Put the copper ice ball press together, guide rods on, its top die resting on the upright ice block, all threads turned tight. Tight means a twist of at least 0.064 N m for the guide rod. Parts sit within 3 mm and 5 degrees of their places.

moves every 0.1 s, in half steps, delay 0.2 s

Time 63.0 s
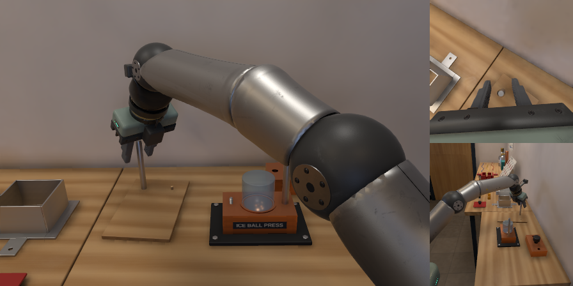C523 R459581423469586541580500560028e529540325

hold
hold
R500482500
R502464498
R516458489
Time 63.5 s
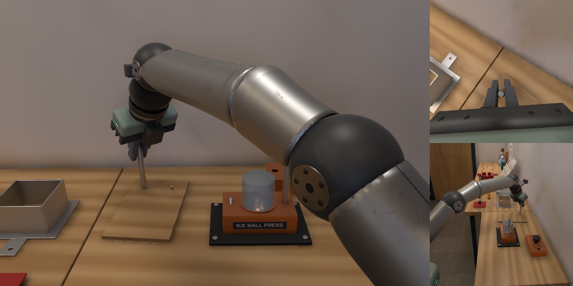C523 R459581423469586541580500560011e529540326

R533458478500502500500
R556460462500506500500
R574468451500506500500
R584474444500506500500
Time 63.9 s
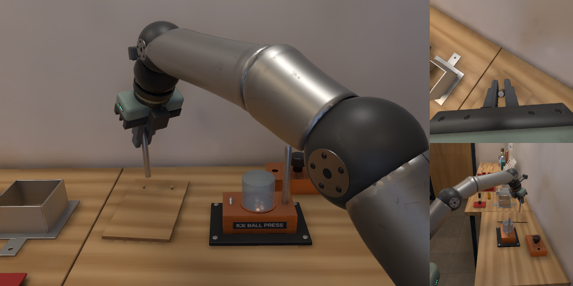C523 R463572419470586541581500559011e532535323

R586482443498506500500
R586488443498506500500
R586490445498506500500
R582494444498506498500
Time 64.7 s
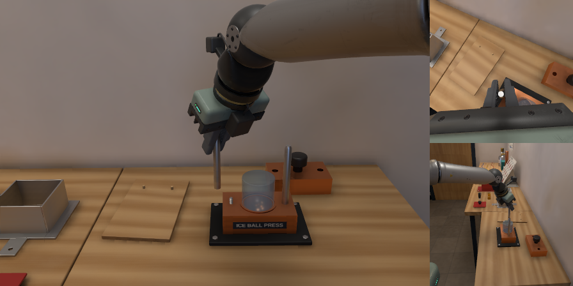C523 R499566395473585545586500551011e558506292

hold
hold
hold
R498506500
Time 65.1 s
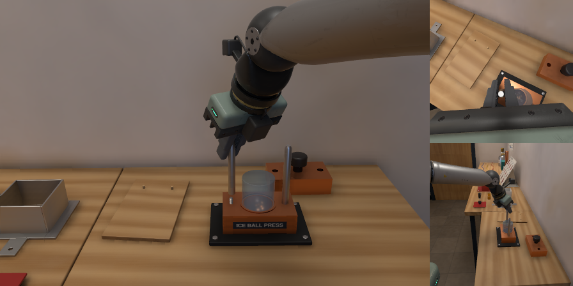C523 R504567393474586544586500550011e562504288

R498512500
R498514502
R498512500
R500512500
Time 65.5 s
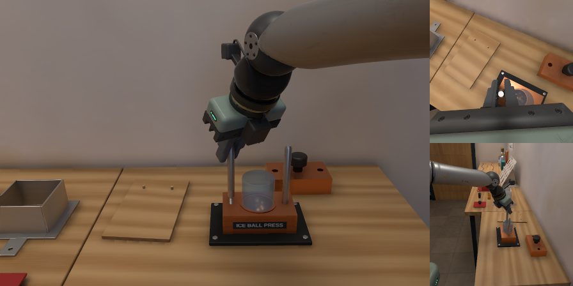C523 R503569393474586544586500550011e561504288

R500512500
hold
hold
hold
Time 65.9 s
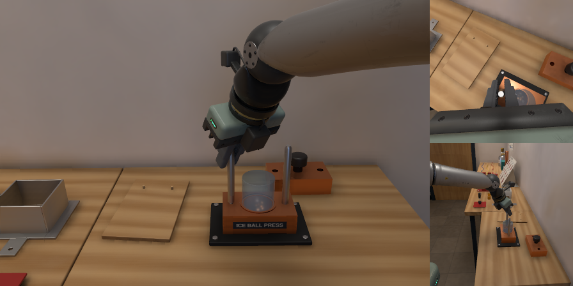C523 R503571393474586544586500550011e561505289

R500500502500500500513
hold
hold
hold
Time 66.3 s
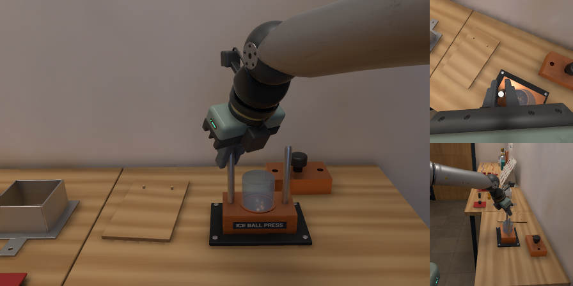C523 R503571393474586544586500550024e561505289

R501502496492498497500
R501504492480494488500
R503504492473490483500
R503504492471490480500
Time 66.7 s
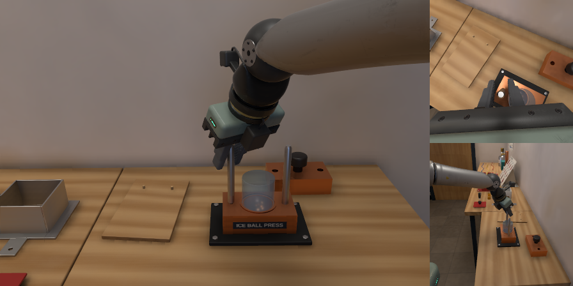C523 R504571392476588540586500551024e561505290

R505504493469490480500
R505504493469490478500
R505502493474468477500
R501500492479430480500e473530546
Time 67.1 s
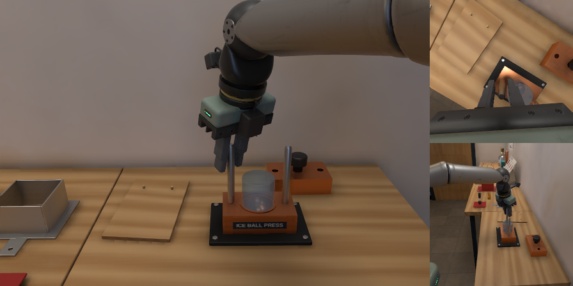C523 R505572391488598517582500558024e555509299

R503500496487406483500
R500502498494398489500
R502502500497396493500
R502500500498394498500
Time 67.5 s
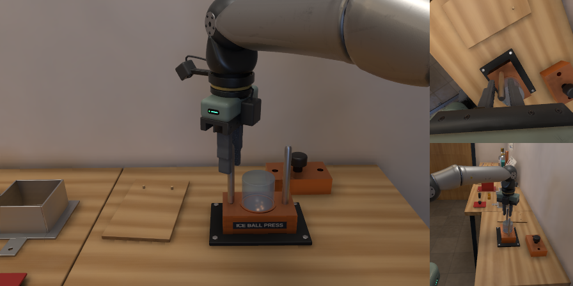C523 R505572389498600501539500592024e550516309

R500500500500394500500
R500500500500396500500
R500500500500396500500
R500500500500394502500
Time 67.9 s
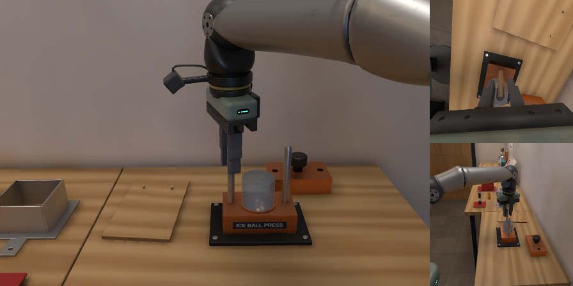C523 R505572389500600500461500592024e552517312

R500500500500394502500
R500500500502396500500
R500500500502396500500
R500498500500394500500
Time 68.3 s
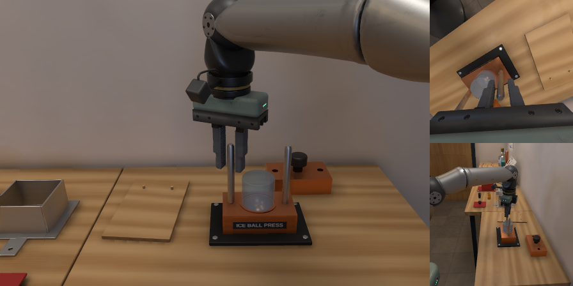C523 R505572390500600500407500535024e555517314

R500500500500412500500
R500500500500444500500
R500500500500464500500
R498502500500470500500
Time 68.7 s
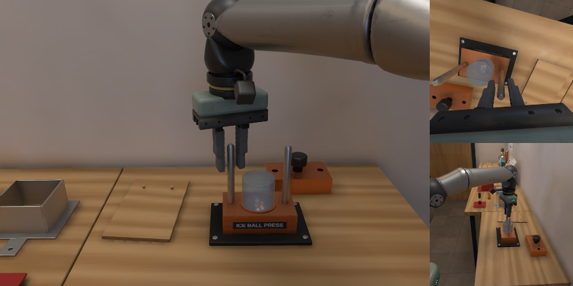C523 R505572389500600500406500467024e558517316

R500502500500470500500e523508520
R500502500498470500500e547518541
R502500500500472500500e557528553
R500498500500476502500e547528545
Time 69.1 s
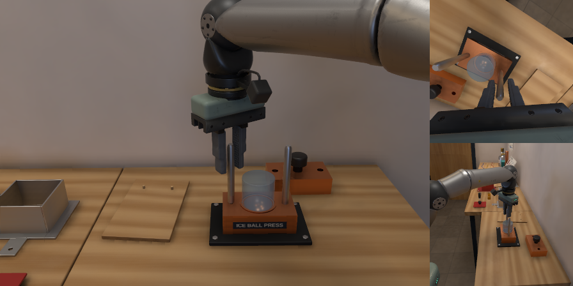C523 R505573389500600500416500445024e561518318

R500498500500486502500e527520527
R498498500500494500500
hold
hold
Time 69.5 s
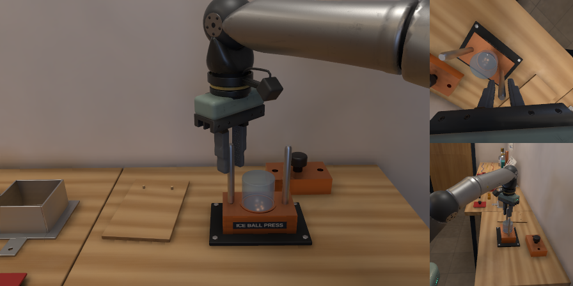C523 R505572389500600500425500433024e570523327

hold
R500500500500500500476
hold
hold
hold
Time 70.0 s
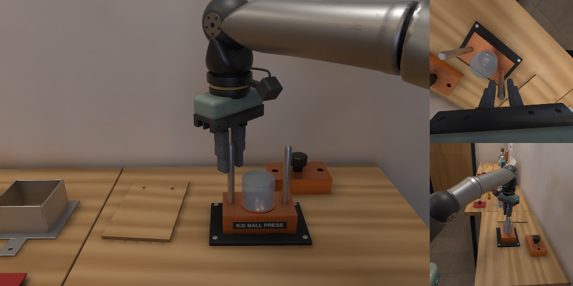C523 R505572389500600500426500433011e570524327

R500500500500524500500
R500500500500568500500
R500500500500598500500
R500500500500606500500
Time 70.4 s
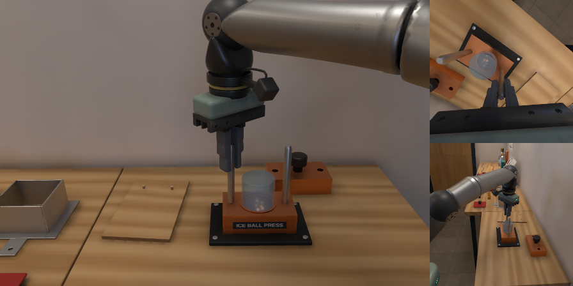C523 R505572389500600500417500445011e570523327

R500500500500608500500
R498500500500608500500
R498500500500608500500
R498500500500606500500
